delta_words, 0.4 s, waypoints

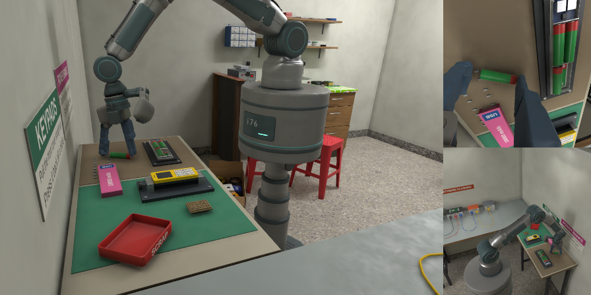R -269 326 839, 19 98 -2, 98 -19 -11, 77. Base. Camera 351, 1 34 94, 100 -3 0

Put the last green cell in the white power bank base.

R right 0 tipaway 0 close 18 B500500500
